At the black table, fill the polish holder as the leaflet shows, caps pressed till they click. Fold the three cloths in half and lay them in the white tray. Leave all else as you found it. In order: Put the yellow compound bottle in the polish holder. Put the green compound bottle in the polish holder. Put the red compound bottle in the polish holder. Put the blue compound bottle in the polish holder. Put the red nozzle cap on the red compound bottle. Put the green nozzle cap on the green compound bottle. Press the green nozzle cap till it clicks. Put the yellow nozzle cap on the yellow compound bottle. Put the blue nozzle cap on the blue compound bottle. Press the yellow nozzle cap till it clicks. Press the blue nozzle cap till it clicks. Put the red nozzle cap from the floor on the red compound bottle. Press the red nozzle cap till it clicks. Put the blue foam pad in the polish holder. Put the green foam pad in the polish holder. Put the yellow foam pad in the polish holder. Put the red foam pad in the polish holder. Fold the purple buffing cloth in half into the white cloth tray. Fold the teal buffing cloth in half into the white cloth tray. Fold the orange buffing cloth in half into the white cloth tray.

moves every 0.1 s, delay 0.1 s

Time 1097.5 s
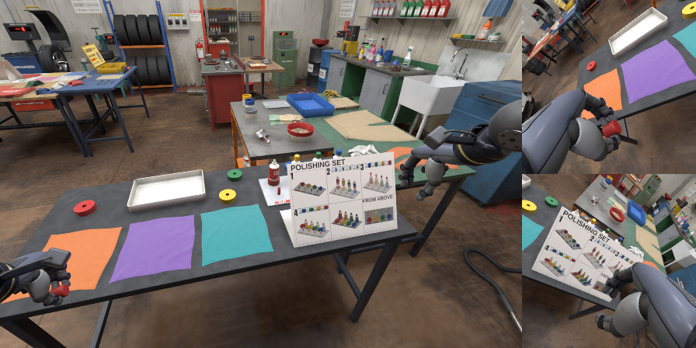C535 R586579350500600501495499600032t515523624i524571626m506571625r490541566l478540559e633539259 L398613309500600500544500410018t515469624i524436625m506436625r490457556l478458551e362556221 E500535

B507500497
B518500492
B531500487
B542499482
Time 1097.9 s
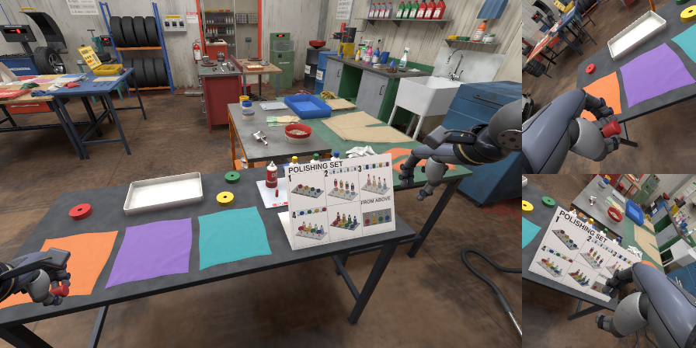C535 R586578350500600501495499600032t515523624i524571626m506571625r490541566l478540559e633539260 L398613310501600501544500410018t515469624i524436625m506436625r490457556l478458551e362557220 E500535

B551499478
B558499475
R501500500 L501500501 B563499474
B565498472
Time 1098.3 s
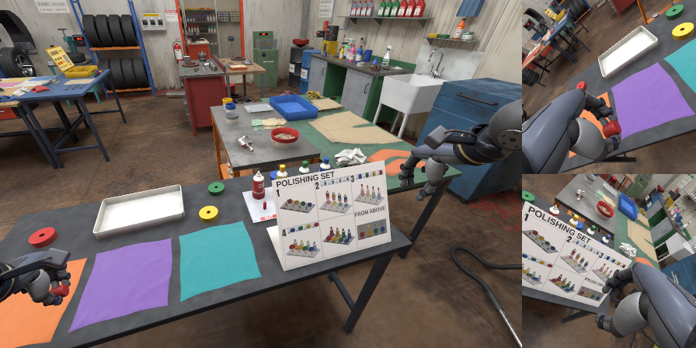C535 R586579350500600501495499600032t515523624i524571626m506571625r490541566l478540559e633539257 L398613309500600500544500410018t515469624i524436625m506436625r490457556l478458551e362556216 E500535

R501500500 B564498472
B561498474
B556499477
B548499480
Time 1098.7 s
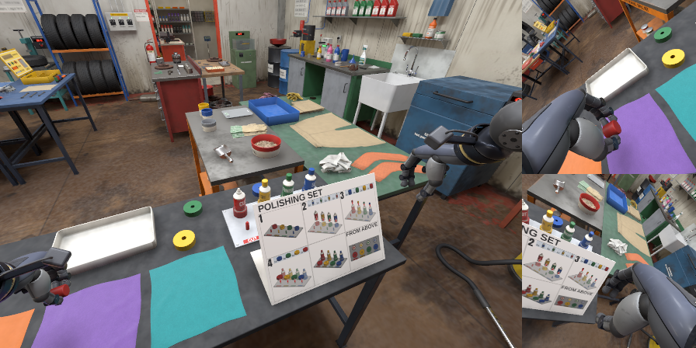C535 R586579349500600501495499600032t515523624i524571626m506571625r490541566l478540559e633539256 L398613309500600500544500410018t515469624i524436625m506436625r490457556l478458551e362556216 E500535

B539499483
R499498497 B528500488
L500498496 B515500494
B507500498
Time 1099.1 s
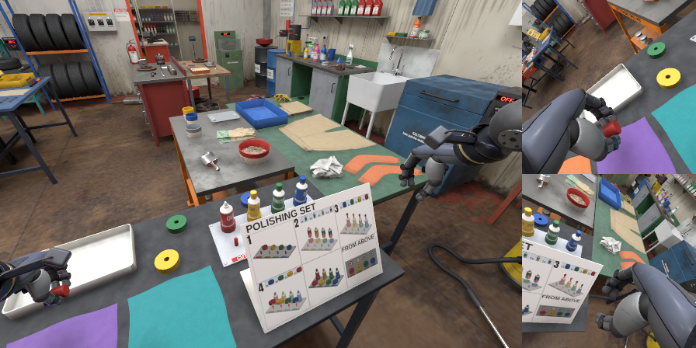C535 R586579350500600500495500600032t515523624i524571626m506571625r490541566l478540559e633539257 L398613309500600500544499410018t515469624i524436625m506436625r490457556l478458551e362556219 E500535

B510500499
B521500501
R500501503 L500501503 B534500502
B545500503
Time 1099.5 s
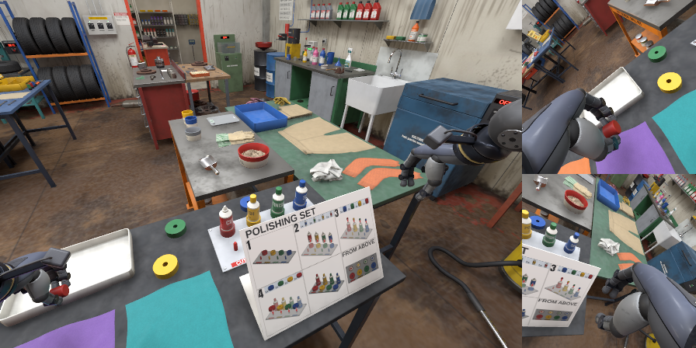C535 R586578350500600502495498600032t515523624i524571626m506571625r490541566l478540559e633539260 L398613310500600501544501410018t515469624i524436625m506436625r490457556l478458551e362557222 E500535

B554500504
B560500505
B563500505
B564500505
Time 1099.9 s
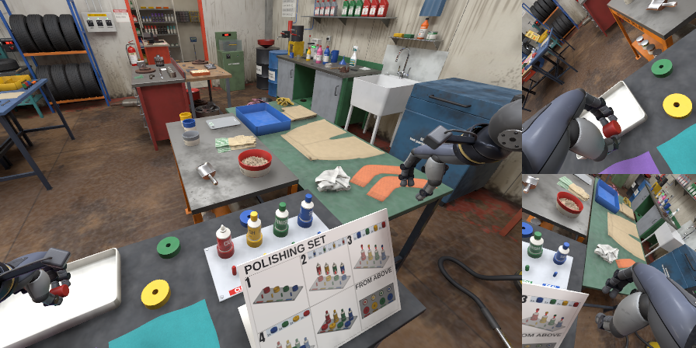C535 R586579350500600501495499600032t515523624i524571626m506571625r490541566l478540559e633539255 L398613309500600500544500410018t515469624i524436625m506436625r490457556l478458551e362556217 E500535

B563500504
B560500504
B554500504
B545500504
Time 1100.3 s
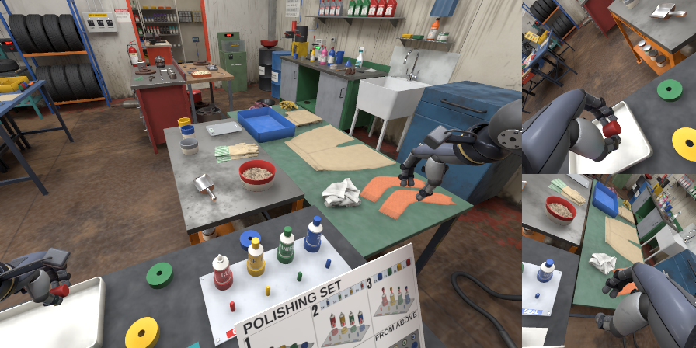C535 R586579350500600501495499600032t515523624i524571626m506571625r490541566l478540559e633539255 L398613309500600500544500410018t515469624i524436625m506436625r490457556l478458551e362556217 E500535

B534500502
B523500501
B511500501
hold
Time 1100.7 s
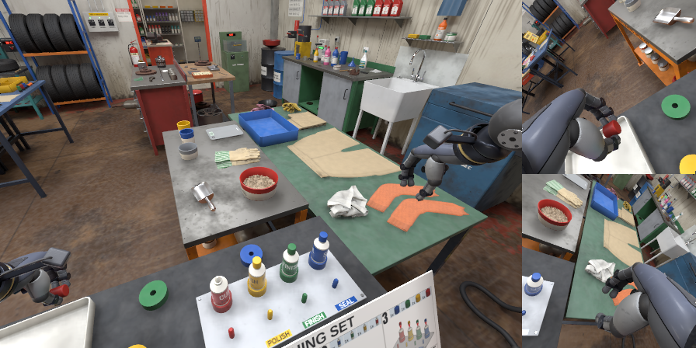C535 R586579350500600500495500600032t515523624i524571626m506571625r490541566l478540559e633539257 L398613309500600500544500410018t515469624i524436625m506436625r490457556l478458551e362556219 E500535

hold
hold
hold
hold
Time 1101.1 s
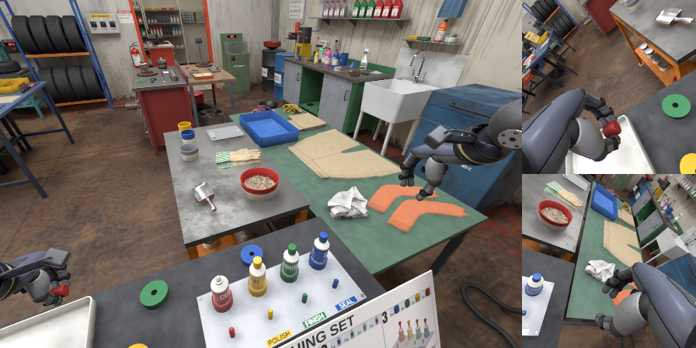C535 R586579350500600501495499600032t515523624i524571626m506571625r490541566l478540559e633539260 L398613309500600500544500410018t515469624i524436625m506436625r490457556l478458551e362556221 E500535

hold
hold
hold
hold
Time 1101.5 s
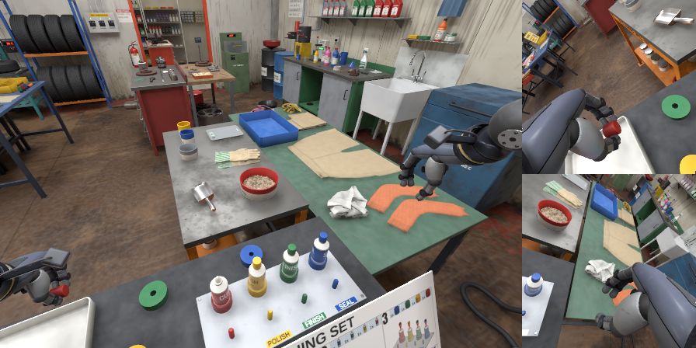C535 R586579350500600501495499600032t515523624i524571626m506571625r490541566l478540559e633539259 L398613309500600500544500410018t515469624i524436625m506436625r490457556l478458551e362556220 E500535

hold
L501500501
L502501504501501499500
L505503507501502497500
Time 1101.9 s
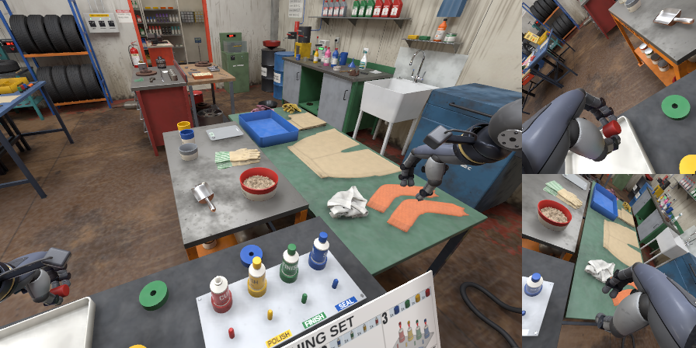C535 R586579350500600501495499600032t515523624i524571626m506571625r490541566l478540559e633539259 L399613309501600500544500410018t515469624i524436625m506436625r490457556l478458551e362556220 E500535

L508505511502503495500
L512507516503504493500e499498512
Re500498499 L515508520504504491500e499496515
L519510522505505489500e499498515
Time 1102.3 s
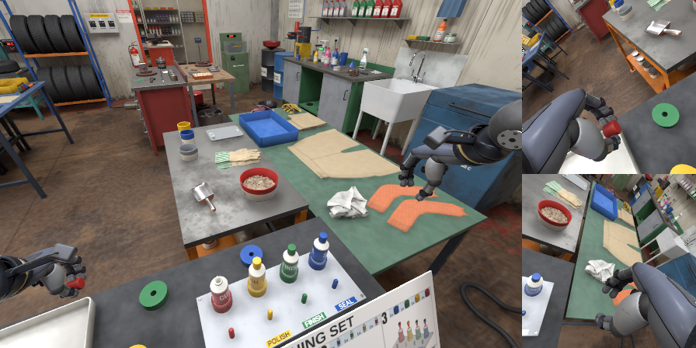C535 R586579350500600501495499600032t515523624i524571626m506571625r490541566l478540559e633539259 L403616315509600504540500408018t515469624i524436625m506436625r490457556l478458551e362557224 E500535

L523511522506506486500e499501515
L525510522507506484500e500502514
L527511520506506481500e500503514
L527512518506506479500
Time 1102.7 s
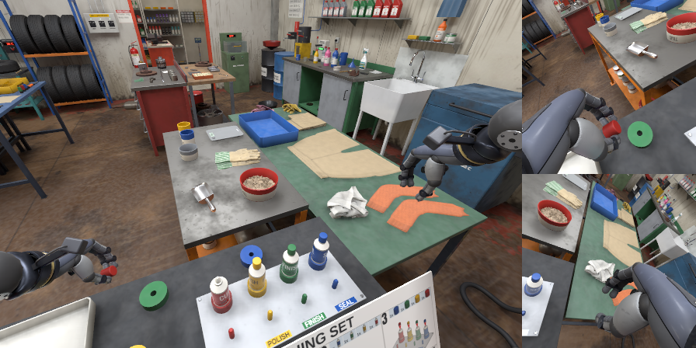C535 R586579350500600501495499600032t515523624i524571626m506571625r490541566l478540559e633538259 L414621325531595510532500405018t515469624i524436625m506436625r490457556l478458551e361556231 E500535

L527510516507506478500t501492498i499506498
L527510513507505477500
L527509511506504476500e502510514
Re501502500 L526508508506504475500e502517513
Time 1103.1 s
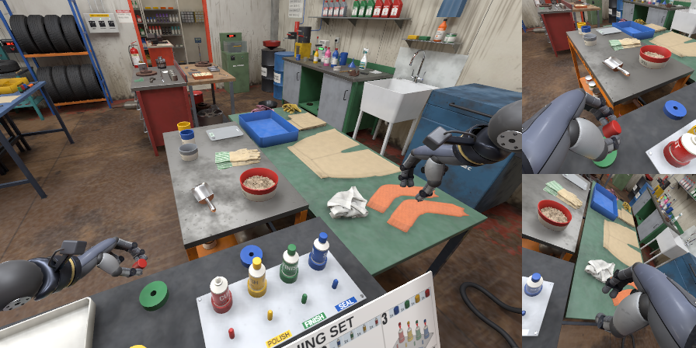C535 R586579350500600501495499600032t515523624i524571626m506571625r490541566l478540559e633538259 L427625332561578514523500403018t515470624i524437625m506436625r490457556l478458551e361559238 E500535

L524506506506504475500
L522507503506504474500
L517506501504503478500e504520509
L513504499503502481500e504520505
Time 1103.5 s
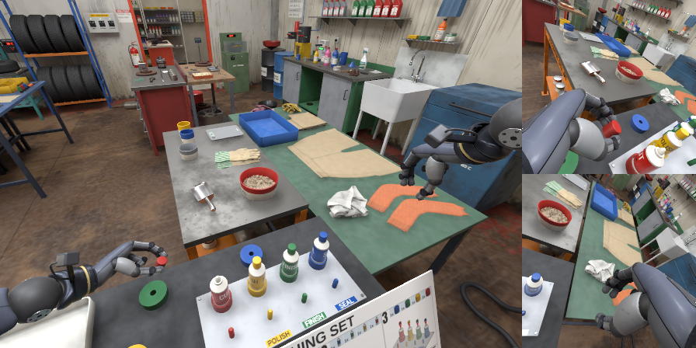C535 R586578350500600501495499600032t515523624i524571626m506571625r490541566l478540559e633538259 L438626334585550515518500402018t515470624i524437625m506436625r490457556l478458551e362565243 E500535

L513505496503502481500e504522503
L512504495503502480500e505524502
L509504492503501481500e505522500
L506504490503501484500e505519498
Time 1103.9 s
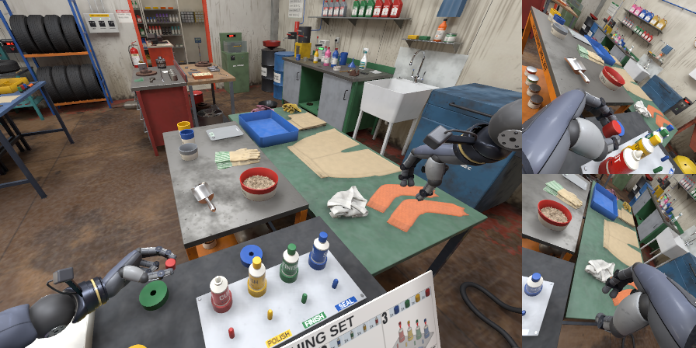C535 R586579350500600501495499600032t515523624i524571626m506571625r490541566l478540559e633538259 L444627332596523514514500401018t515470624i524437625m506436625r490457556l478458551e364575245 E500535

L503504490502500487500e504516496
L500503490501500489500e503512495
L499502491501500492500e502509495
L499502493501500494500
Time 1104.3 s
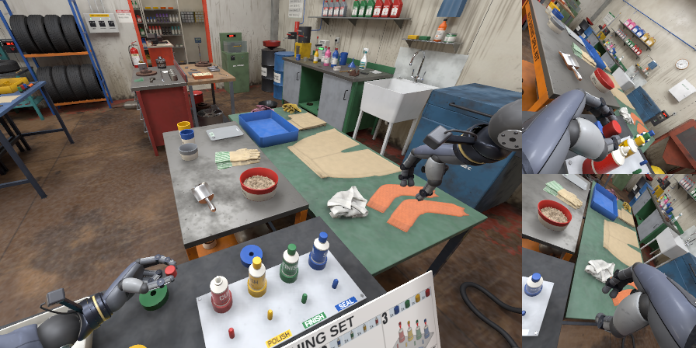C535 R586579350500600501495499600032t515523624i524571626m506571625r490541566l478540559e633538259 L444628328599505514514500401018t515470624i524437625m506436625r490457556l478458551e366582244 E500535

L499502496
L499500498500500498500
hold
L500500500500500500500
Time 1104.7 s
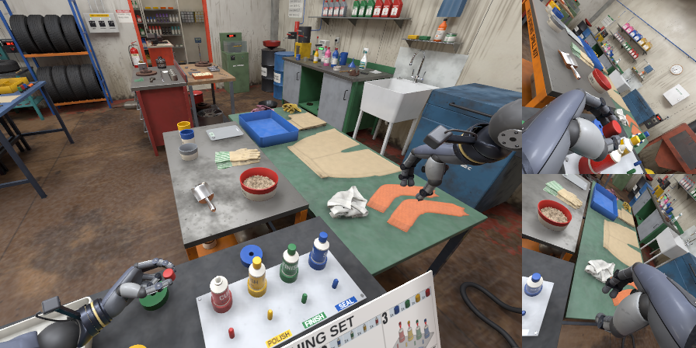C535 R586579350500600501495499600032t515523624i524571626m506571625r490541566l478540559e633538259 L444628326599500514514500401018t515470624i524437625m506436625r490457556l478458551e366583242 E500535

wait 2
L503500500
L507501501
L512501502
L516500502
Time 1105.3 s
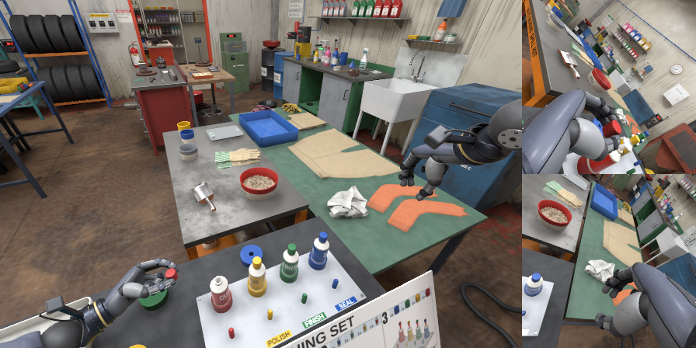C535 R586579350500600501495499600032t515523624i524571626m506571625r490541566l478540559e633538259 L446628327599500514514500401018t515470624i524437625m506436625r490457556l478458551e367584243 E500535

L518500502
L519501502
L520501502
L520501503
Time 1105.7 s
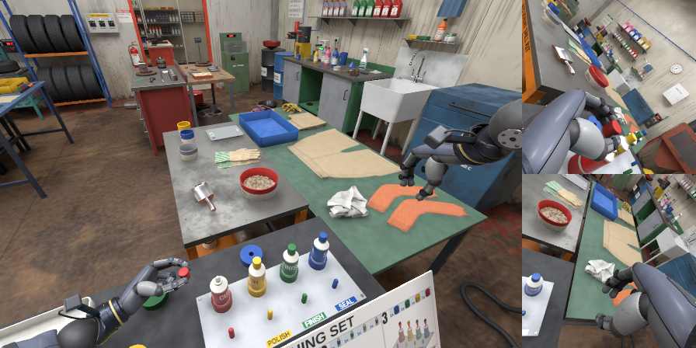C535 R586579350500600501495499600032t515523624i524571626m506571625r490541566l478540559e633538259 L454628328599500514514500401018t515470624i524437625m506436625r490457556l478458551e369589244 E500535

L520500503
L520500502500500501500
L519501502
L519502503
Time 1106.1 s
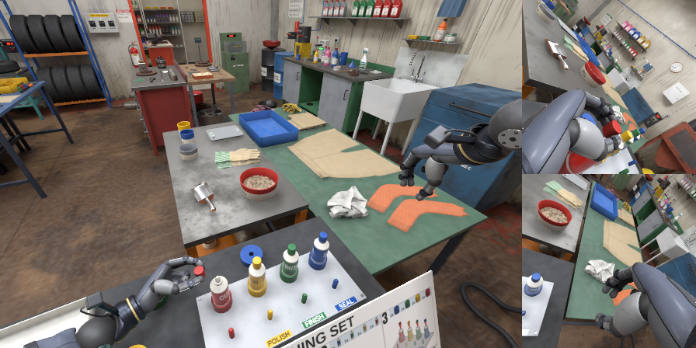C535 R586579350500600501495499600032t515523624i524571626m506571625r490541566l478540559e633538259 L463629329599501514514500401018t515470624i524437625m506436625r490457556l478458551e372595245 E500535

L518504502
L515506502
L511506502
L507504501
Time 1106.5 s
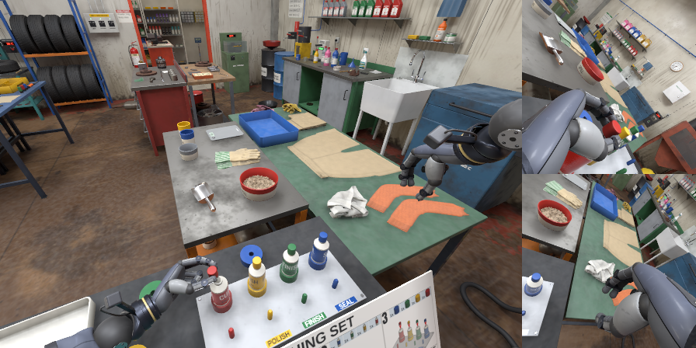C535 R586579350500600501495499600032t515523624i524571626m506571625r490541566l478540559e633538259 L470631330599501514514500401018t515470624i524437625m506436625r490457556l478458551e376601246 E500535

L503502500
L501500500
hold
hold
hold
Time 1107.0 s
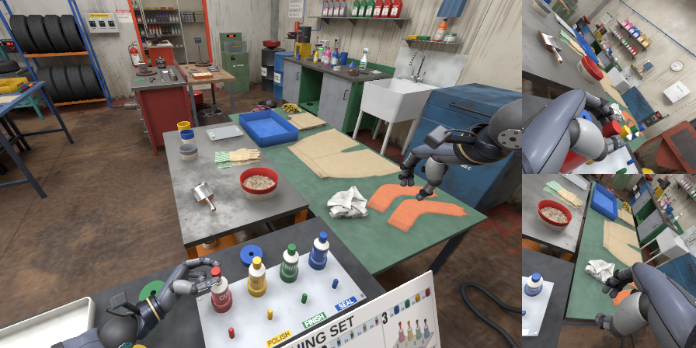C535 R586579350500600501495499600032t515523624i524571626m506571625r490541566l478540559e633538259 L471631330599501514514500401018t515470624i524437625m506436625r490457556l478458551e377603247 E500535

L500501500500500501500
L500502500500500503500
L500503500500500504500
L500503500
L500503500
